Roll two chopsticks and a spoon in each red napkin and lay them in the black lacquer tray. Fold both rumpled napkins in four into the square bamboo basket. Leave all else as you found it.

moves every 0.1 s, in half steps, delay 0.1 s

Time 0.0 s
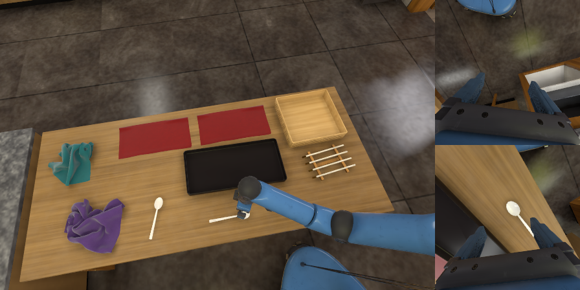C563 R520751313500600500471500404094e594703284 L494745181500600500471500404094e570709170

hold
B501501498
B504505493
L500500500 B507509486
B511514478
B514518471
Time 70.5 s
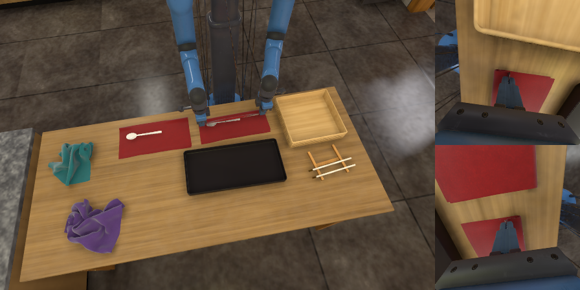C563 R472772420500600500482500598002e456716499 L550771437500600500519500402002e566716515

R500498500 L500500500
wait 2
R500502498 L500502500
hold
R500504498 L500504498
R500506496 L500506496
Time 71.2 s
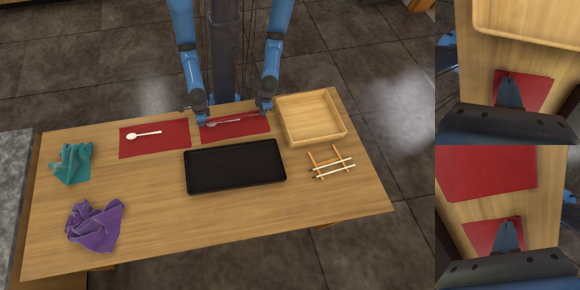C563 R472772420500600500482500598002e456716498 L550772436500600500519500402002e566716515

R500506496
R500504498 L502502498
hold
R500500500
L500500502
hold
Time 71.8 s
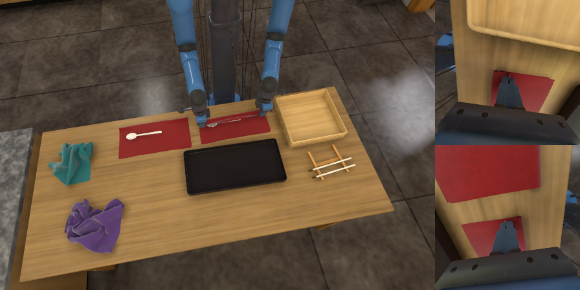C563 R472773420500600500482500598002e456716498 L551773436500600500519500402002e565716515

hold
hold
R500500500500500500522 L500500500500500500522
hold
hold
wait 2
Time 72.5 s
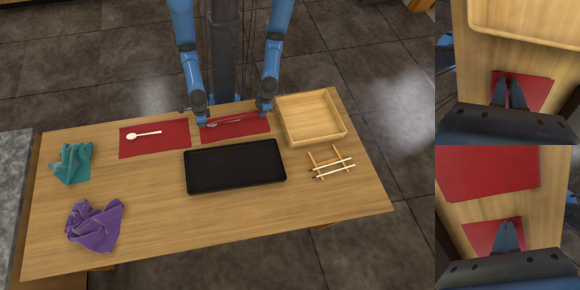C563 R472773420500600500482500598012e456716498 L551773436500600500519500402024e565716515

hold
hold
hold
R500492498500500500513 L500492498500500500513
R500484496 L500484496
R502478488 L500478488
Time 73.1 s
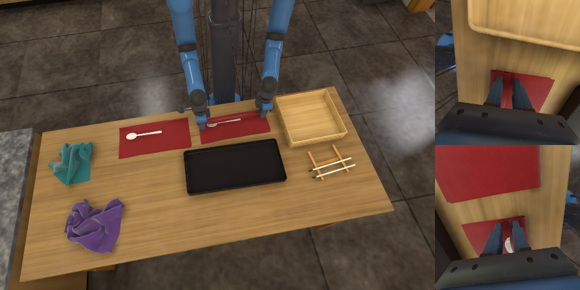C563 R472772419500600500482500598024e456716497 L551772436500600500519500402024e565716514

R504478480 L500478478502500500500
R506484466502500500500 L502486464504500500500
R508494456504500500500 L504496454504500502500
R509500450504500502500 L505500448504500502500
R509502450504500502500 L505502448504500500500
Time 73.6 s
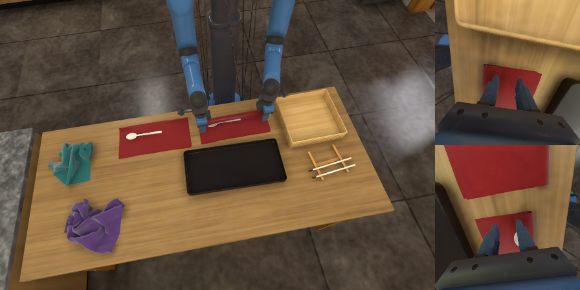C563 R474768411500600502482498598037e458716486 L551768427499600502519502402037e563716503

R508502452504500500500 L507502450
R508500456 L506500456502500500500
R506500468502500500500 L504500466
R504500480 L502500478502500500500
R502500490 L500500490
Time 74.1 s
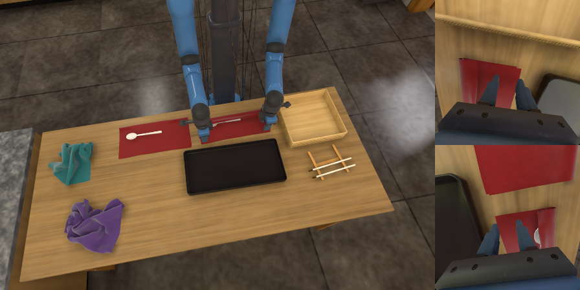C563 R476769400499600505482495598037e461716475 L553769415499600505519505402037e562715491

hold
hold
hold
hold
R500502500 L500502500
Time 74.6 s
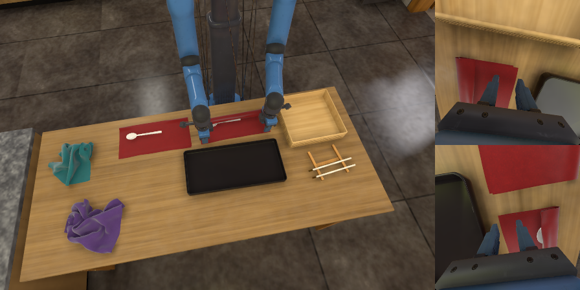C563 R476769399499600505482495598037e461715474 L553769415499600505519505402037e562715491

R500506498 L502506500
R500510498 L502510500
R500512500 L504514500
R500516500 L504516500
R500518500 L504516500
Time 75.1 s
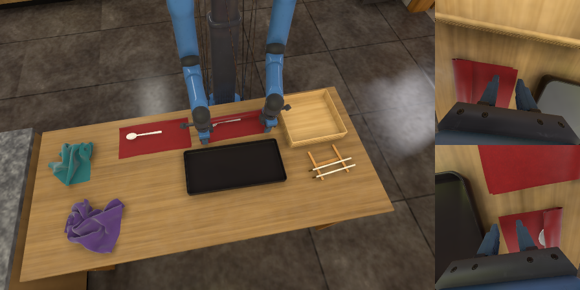C563 R476772399499600505482495598037e461715474 L553772415499600505519506402037e562715491

R502516498 L504516500
R502514498 L504516500498500500500
R500510498 L502512500
R500506500 L502508500
hold
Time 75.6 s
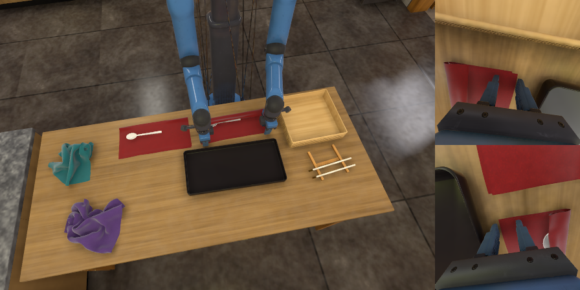C563 R476776398499600505482495598037e461715474 L554775414499600504519504402037e562715491

R500502500
hold
hold
R500502500502498500497 L500504502502500500497
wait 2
R500502500500500500496 L500504502502500500508
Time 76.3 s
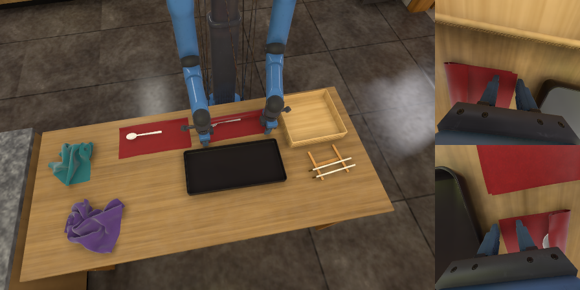C563 R476776398499600505481495598034e461715474 L554775414499600504519504402037e562715491

R500502500500500500497
L500504502500500500497
R500502500500500500497
hold
R500500500500500500497 L500504502502500500508
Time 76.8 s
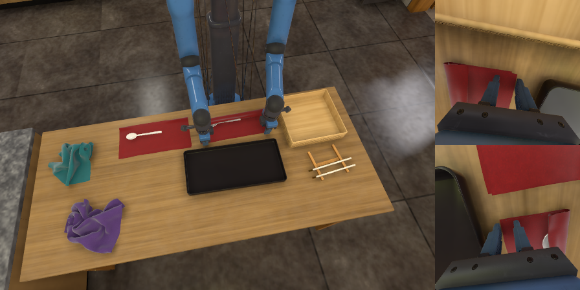C563 R476776398499600505481495598028e461715474 L554775415498600504519504402031e563715492

L500504502502500500497
R500502500500500500497
hold
R500502500500500500497
L502504502502500498497
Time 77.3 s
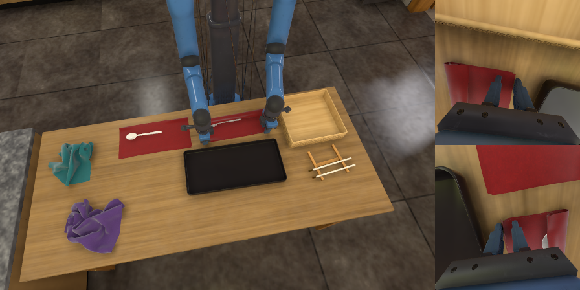C563 R476776399499600505481495598019e461715474 L554775415498600504519504402028e563715492

R500502498500500500497
L500504502502500500497
R500502498500500500497
L500504502500500500497
R500502500500500500497
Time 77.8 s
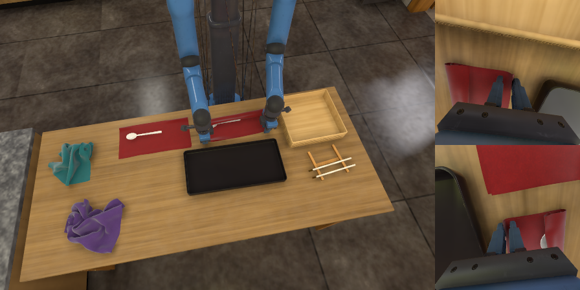C563 R476776398499600505481495598013e461715474 L554775415499600504519504402019e563715492

L500504502502500500497
R500502500500500500497
L500504500500500500497
R500502500500500500497
L500504500500500500497
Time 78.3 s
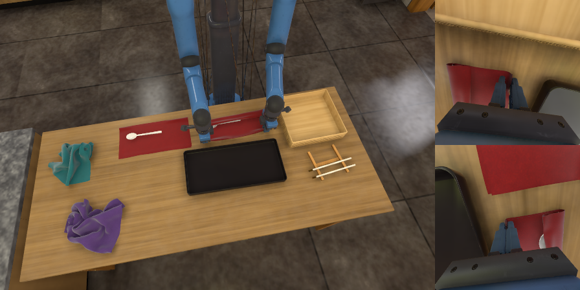C563 R476775399499600505481495598002e461715474 L554775415498600504519505402014e563715491

hold
L500504500500500500497
hold
R500502500500500500508 L500504500500500500497
hold
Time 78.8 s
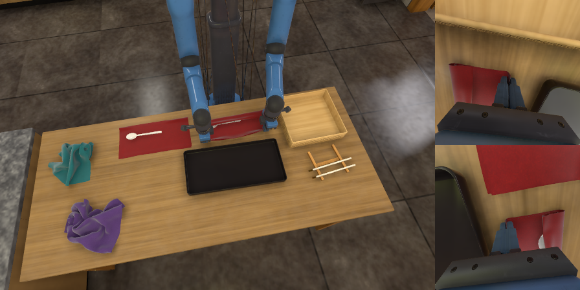C563 R476775399499600505481495598002e461715474 L554775415498600504519505402003e563715491

hold
L500504502
R500502502 L500504504
L500504504500500500508
R500502504 L500504506
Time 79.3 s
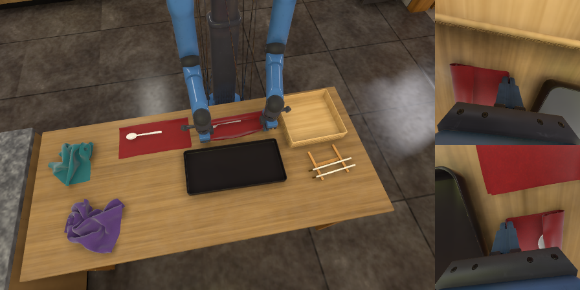C563 R476776399499600505481495598003e461715474 L554775415498600504518504402003e563715492

R498502506 L500504508
R498502506 L500504508
R498502506 L500504506
L498504506
R500502504 L498504508
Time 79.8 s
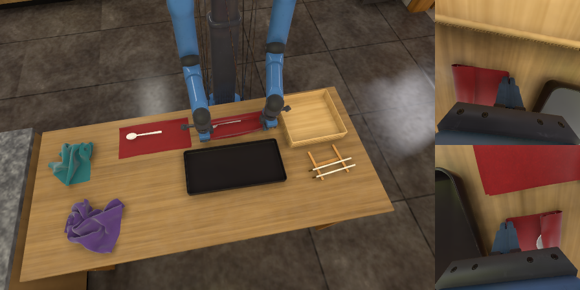C563 R476776400499600505481495598003e461716475 L554775416499600504518504402003e563715493

R500502506
L500504506502500500500
R498502504
L500504504
hold
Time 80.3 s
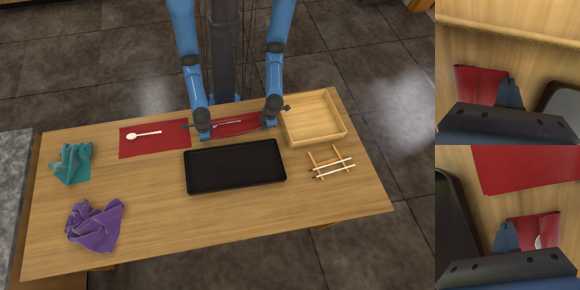C563 R476776401499600505481495598003e460716476 L554775417499600504518505402003e563715494

hold
R500502502502500500504 L500504504500500500504
R500498502500500500500 L500500504
R498494504 L500496506
R498486506496500498500 L500488508498500498500
R498480508494500498500 L500480510494500498500
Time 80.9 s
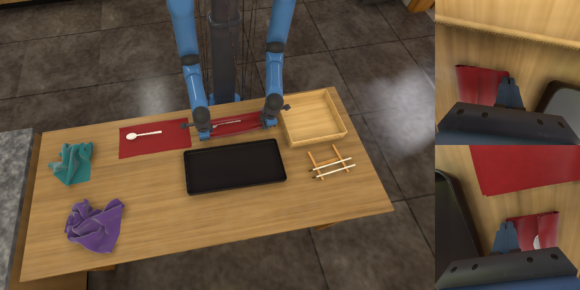C563 R475774401499600504481496598002e460716478 L554774418499600504519504402003e563716495

R498478512494500500500 L498478512494500500500
R496478514494500500500 L498478512494500500500
R496480514494500498500 L498480514494500498500
R496484516494500498500 L498484518492500498500
R496488518492500500500 L498486520492500498500
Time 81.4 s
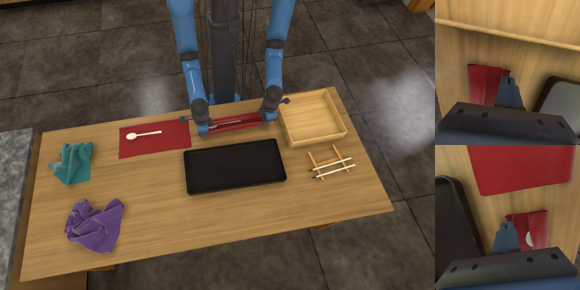C563 R475769405501600498481502598002e459716485 L553769422500600497518497402003e563716502

R496490522490500500500 L498488522492500498500
R496488522490500498500 L498488522492500498500
R494488522492500498500 L498488522490500498500
R494490520492500500500 L496488522492500498500
R496490520492500500500 L498490522492500498500
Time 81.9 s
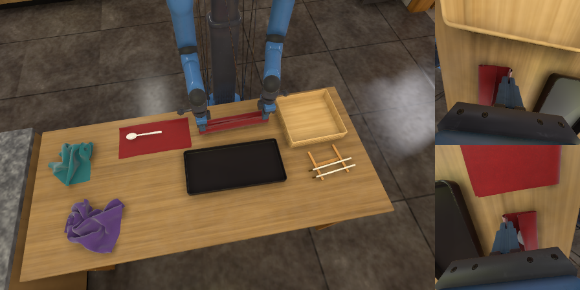C563 R473766411502599489481511598002e457716495 L552765428502599489518489402003e565716512

R496494522490500498500 L498494520490500498500
R494498522490500498500 L498498522490500498500
R494500524490500498500 L496502524490500498500
R496502524490500498500 L496504524490500498500
R496504524488500500500 L498504524490500498500
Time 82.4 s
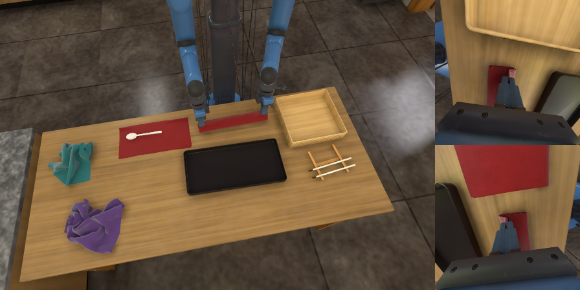C563 R472765417504598481481520596002e454714507 L551765434504598480518480404003e568715523

R496504524488500500500 L498504524490500498500
R494504522488500498500 L496506524488500498500
R494504522490500498500 L496506522488500498500
R496506522490500498500 L498508522490500498500
R496510520488500498500 L498512520490500498500
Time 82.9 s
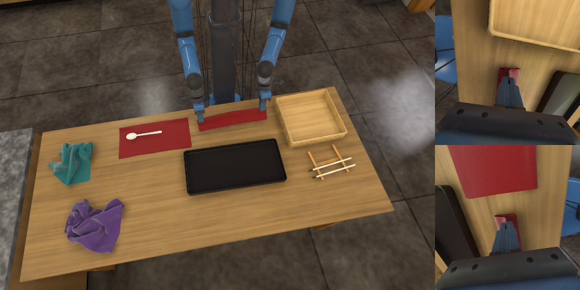C563 R471766423506595471482530594002e452710519 L550766440505595470518470406003e573712533

R496512520488502498500 L498514520488500498500
R496512520488502498500 L498512520488498498500
R496512520488500498500 L498512518488500498500
R496512518490500500500 L498512516490500498500
R496508514492500500500 L500510512492500498500
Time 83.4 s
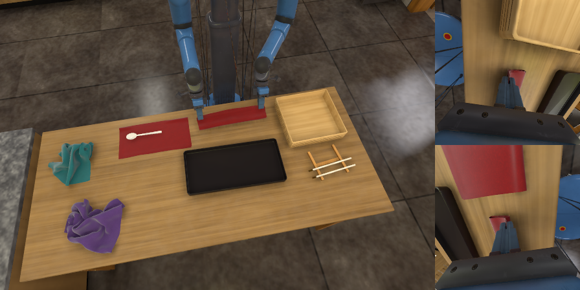C563 R470769428508592461483539590002e450706528 L549769444507592461517460410003e578710539

R498506508 L500506508
R498504504498500500500 L500504504498500498500
hold
hold
hold
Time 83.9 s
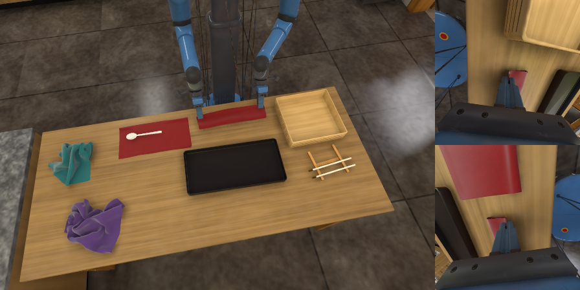C563 R470770430508591459483542589002e449704531 L549770446508590458517457411003e582708540

hold
R498500502 L500502504
R498500504 L500502506
R498502510 L500504510
R498506514 L500506514
R496506516 L500506516
R496504514 L500506514
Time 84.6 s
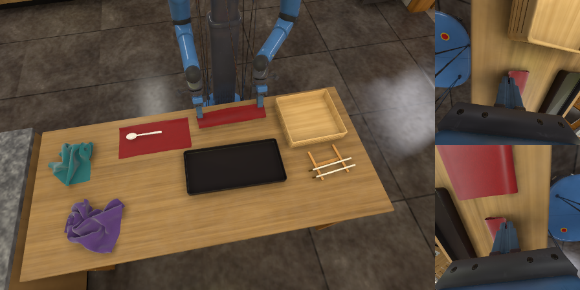C563 R469771432508591459483542589002e448703533 L548771448508590458517457411003e584708541

R498502510 L500506510
R498502506 L500504508
R498502502
hold
hold
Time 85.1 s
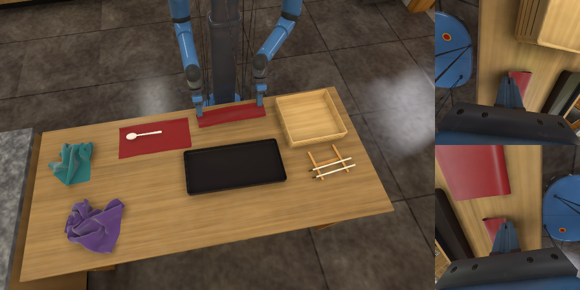C563 R469772434508591459483542589002e448702535 L548772450508590458517457411003e586707542

hold
R500498500500500500524 L502502502500500500524
hold
hold
L500500500
hold
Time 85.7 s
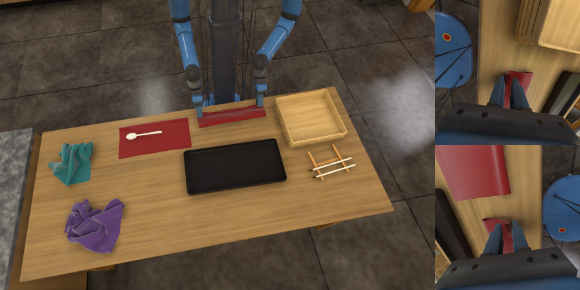C563 R469772434508591459483542589026e448702535 L548772450507590458517457411027e586707542

hold
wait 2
R498494504502500500539 L500494504502500500539
R498488510504500500500 L498488508506500500500
R504482512510500502500 L492480510510500502500
R510478510516500504500 L486476506514500504500
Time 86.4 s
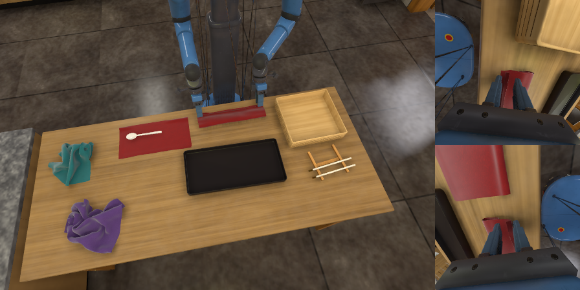C563 R469771435508591460483541590026e448702535 L548771451507591460517459410027e586707542

R520478502520500504500 L480480496522500504500
R532482494524500504500 L474482482526500504500
R538486488528500504500 L470484474528500504500
R540486488530500504500 L470486472528500504500
R540486488530500504500 L470486472528500504500
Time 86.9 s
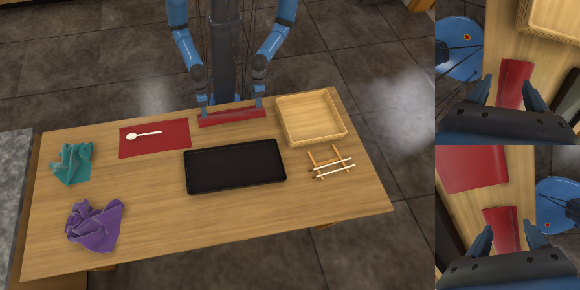C563 R475765436504598479482522596065e445708523 L542766449504598479518478404066e577712532

R538486490526500504500 L474486476526500504500
R528488492520500504500 L480486482520500504500
R518490496514500502500 L488490490512500502500
L494496496
hold
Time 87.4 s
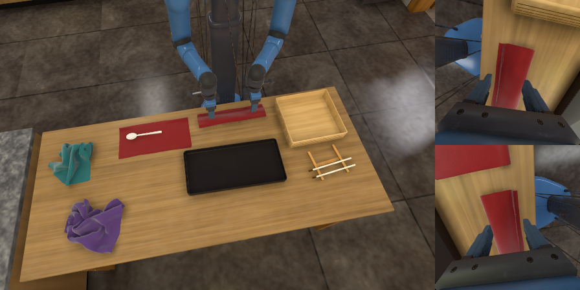C563 R484762433500600500481500598065e450714505 L536762443500600499518499402066e568716516

hold
R500500500
hold
hold
hold
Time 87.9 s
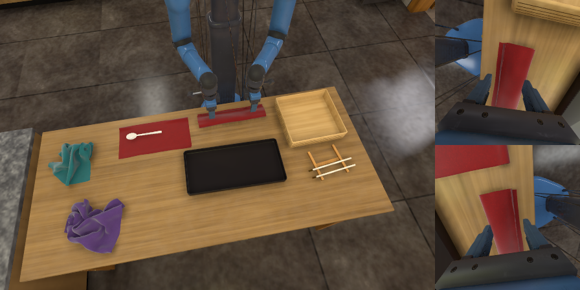C563 R484762433500600500481500598065e450714505 L536762443500600499518499402066e568716516

R502500498 L500500500
hold
R500500500
hold
hold
R508502498 L498502496502500500500
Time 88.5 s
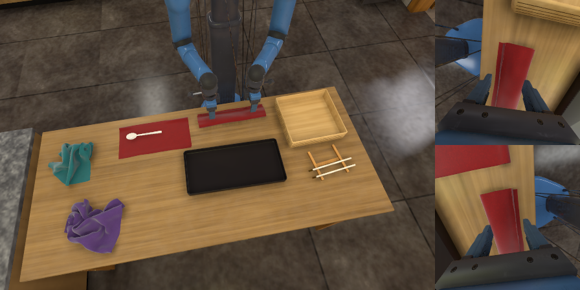C563 R484762433500600500481500598065e450714504 L536762443500600499518499402066e568716516

R516506496 L494506492
R528512490 L490512484
R538516486 L486516480
R544518484 L484518476
R546520486 L484520476
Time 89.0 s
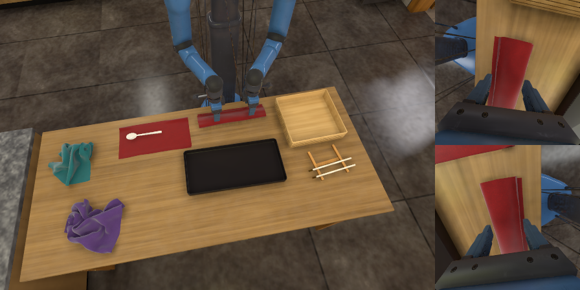C563 R491765431500600500481500598065e451715500 L533765439500600500518500402066e566716512

R538520488 L488520480
R528520492 L490520486500498502500
R516520496 L494520494
R506522498 L498520498500500500500
R500522500 L500520500
